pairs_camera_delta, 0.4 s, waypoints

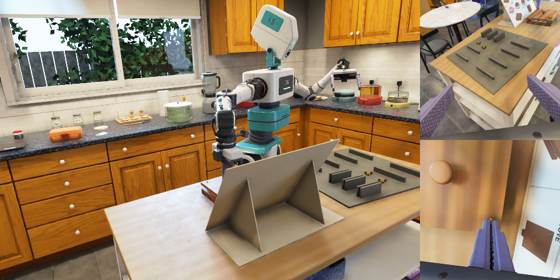R 64 181 1015, 5 96 27, 45 22 -86, 2. L 808 -307 1696, -23 72 -65, -94 0 33, 128. Base. Camera 535, -6 -96 -28

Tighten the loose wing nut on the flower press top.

R: position x=+1 y=+1 z=+1 rotation rx=+3.1 ry=+52.2 rz=+14.8 grip=-2 | L: position x=+0 y=+0 z=+0 | base forward=+0 left=+0 turn_left=+0.0
